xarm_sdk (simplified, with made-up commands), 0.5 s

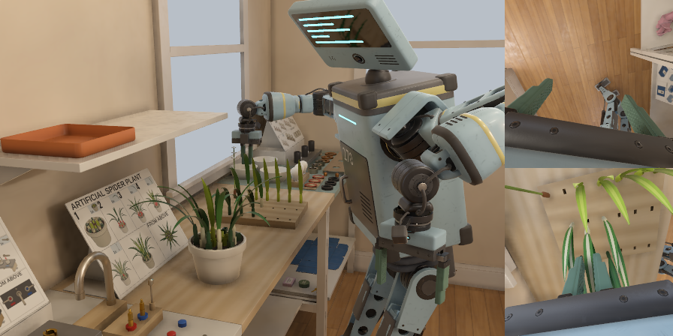R 347 -577 225, 2 3 -100, -94 34 -1, 15. L 137 523 227, -1 2 -100, 63 -78 -2, 110. Base. Camera 517 1375 686, -9 -97 -24, -99 10 -2
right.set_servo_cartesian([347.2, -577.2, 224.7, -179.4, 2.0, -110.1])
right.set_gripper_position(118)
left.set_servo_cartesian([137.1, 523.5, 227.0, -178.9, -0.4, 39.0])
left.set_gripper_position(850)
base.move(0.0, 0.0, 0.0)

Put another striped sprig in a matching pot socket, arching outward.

right.set_servo_cartesian([353.2, -498.9, 305.5, -179.4, 2.5, -62.4])
right.set_gripper_position(66)
left.set_servo_cartesian([137.1, 523.6, 227.0, -178.9, -0.4, 39.0])
